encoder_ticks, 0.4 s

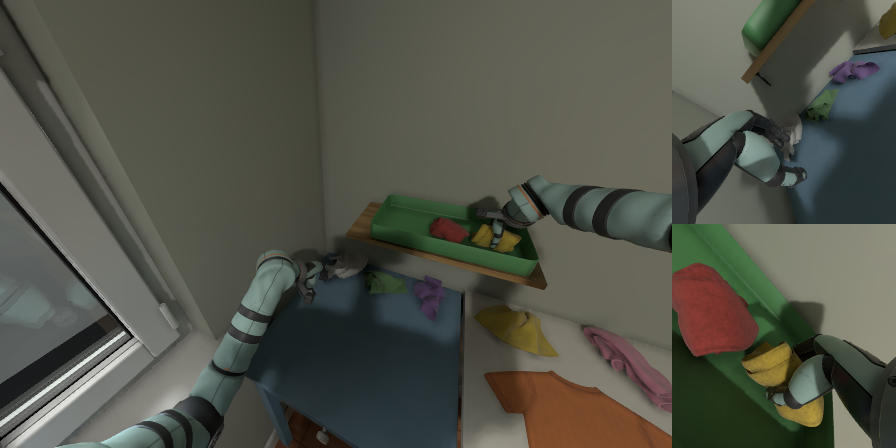R joints 106 42 -116 54 -96 50 -144, 707 -226 1086, 4 -1 -100, 99 -17 4, 27, tips 12 20 104, 18 59 105, 3 59 105. L joints 24 16 0 110 49 -98 32, 529 218 963, 17 -4 -98, -96 22 -17, 40, tips 13 -13 104, 18 -65 105, 4 -66 105. Torso joints 306. Base. Head 17 29. Camera 116 27 1457, 80 26 -53, 30 -96 -2
3257,2521,733,2662,961,2622,405,27,12,20,104,18,59,105,3,59,105,2326,2228,2049,3303,2609,931,2406,40,13,-13,104,18,-65,105,4,-66,105,306,0,0,2048,2244,2374

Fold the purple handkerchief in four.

3250,2512,739,2640,969,2625,388,40,13,14,104,18,65,105,3,65,105,2326,2228,2049,3303,2609,930,2407,40,13,-13,104,18,-64,105,4,-66,105,306,0,0,2048,2243,2374
